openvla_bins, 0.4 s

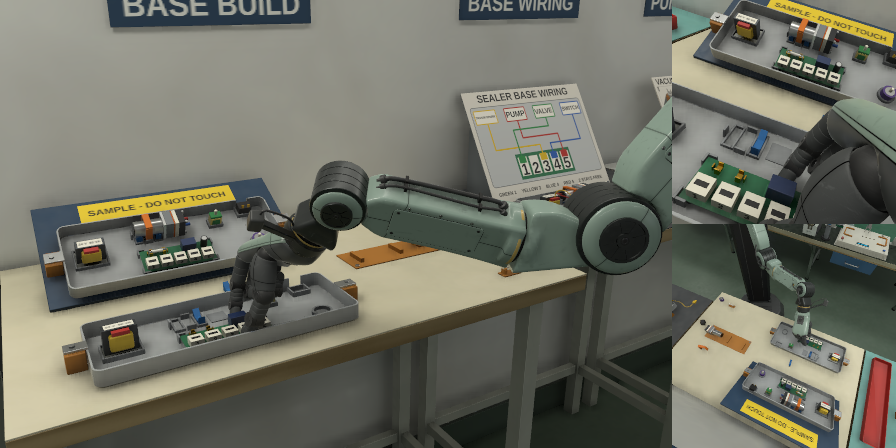R -138 141 901, -31 94 15, -45 -29 84, 22, tips 20 27 148, 21 82 150, 8 54 76, -13 51 67. Base. Camera 439, -2 -95 -31

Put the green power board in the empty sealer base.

128 125 127 127 130 128 15 127 121 131 127 134 131 128 128 128 128 128 128 128 128 128
